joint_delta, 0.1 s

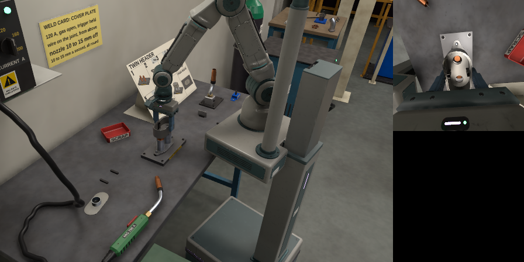R joints -54 23 -7 126 4 32 121, 324 290 125, 0 -1 -100, 98 21 0, 58. Torso joints 601. Base. Camera -457 1079 892, 50 -64 -58, -77 -64 5

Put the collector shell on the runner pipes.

R499501500501500498500488 B500500500
